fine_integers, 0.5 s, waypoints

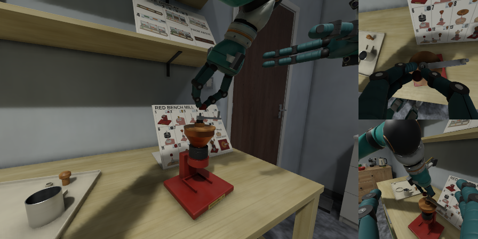R 488 -194 385, 11 99 -7, 99 -10 6, 126, tips 0 -75 146, 12 74 147, -12 74 147. L 541 -27 278, 33 42 -85, 49 -84 -22, 9, tips 0 13 145, 12 -10 144, -12 -17 146. Base. Camera 200 8 274, 99 9 -14, 9 -100 0
48839,-19351,38549,-13182,-12537,-12880,12610,0,-7488,14559,1151,7362,14675,-1151,7362,14674,54124,-2672,27817,-26557,-6396,-6119,912,0,1306,14480,1151,-953,14450,-1152,-1679,14641,0,0,0

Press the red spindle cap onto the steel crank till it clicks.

48837,-19335,38570,-13177,-12492,-12922,12610,0,-7487,14560,1152,7360,14675,-1151,7360,14675,55278,-2388,27425,-26467,-6361,-6275,0,0,676,14175,1151,-906,14450,-1152,-621,14265,0,4,0
